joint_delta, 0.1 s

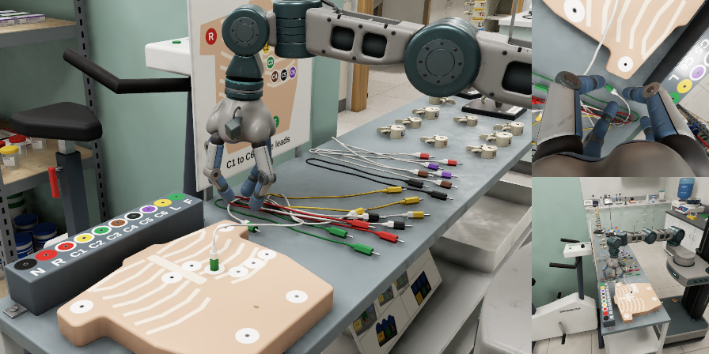R joints 84 -99 74 18 -19 83 46, 610 17 79, 5 5 -100, 98 -21 4, 96, tips 0 -47 158, 18 0 157, 0 68 157, -18 0 157. Torso joints 549. Base. Camera 35 651 459, 58 -72 -39, -78 -63 0

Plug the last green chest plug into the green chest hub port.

R508459377732741390283501t500500500i500500500m500501500r500500500 T499 B500500500
